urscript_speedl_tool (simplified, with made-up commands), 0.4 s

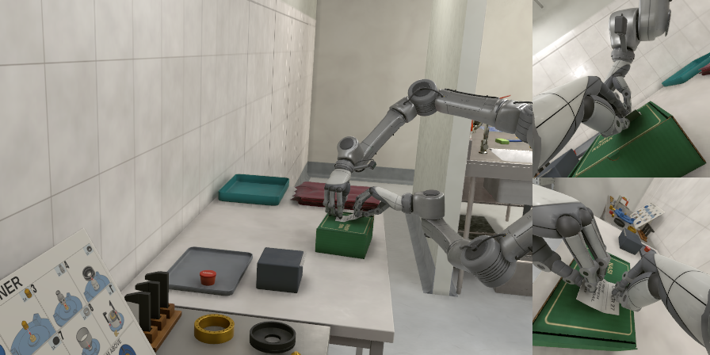R 259 533 1763, 0 99 -11, -52 -10 -85, 0, tips 18 49 132, 26 55 136, 6 50 133, -11 56 132. L 325 519 1745, -67 69 26, 65 72 -25, 0, tips 17 -41 134, 25 -57 135, 7 -56 135, -11 -50 130. Base. Camera 626, 1 23 97, 100 -4 0

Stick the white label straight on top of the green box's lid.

right: speedl(in_tool([0.000, 0.000, 0.000, 0.00, 0.00, 0.00]), a=5)
right: rq_move(255)
right: set_thumb([0.000, 0.000, 0.000])
right: set_index([-0.001, -0.005, -0.003])
right: set_middle([0.000, 0.000, 0.000])
right: set_ring([0.000, 0.000, 0.000])
left: speedl(in_tool([0.001, 0.001, -0.005, 0.00, 0.00, 0.00]), a=5)
left: rq_move(194)
left: set_thumb([-0.007, 0.037, 0.001])
left: set_index([0.000, -0.025, 0.000])
left: set_middle([0.000, -0.031, 0.000])
left: set_ring([0.000, -0.032, -0.001])
set_base([0.000, 0.000, 0.000])
